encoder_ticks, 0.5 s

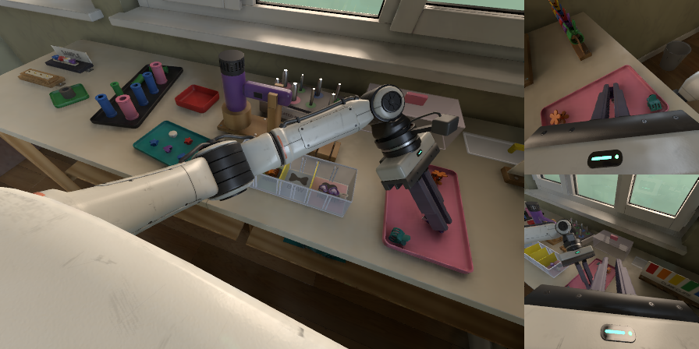R joints 88 101 -75 136 -91 34 11, 465 -273 229, 78 45 -43, 50 -87 0, 18. L joints 60 -7 -50 55 86 -80 114, 469 -197 24, -28 -73 -63, -93 36 0, 10. Torso joints 212. Base. Head 25 52. Camera 138 32 424, 56 27 -78, 43 -90 0
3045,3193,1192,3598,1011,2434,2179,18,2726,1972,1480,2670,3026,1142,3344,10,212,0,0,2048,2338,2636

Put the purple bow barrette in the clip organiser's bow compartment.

3046,3193,1194,3598,1013,2437,2179,18,2758,1980,1477,2694,3046,1127,3383,0,211,0,0,2048,2338,2636
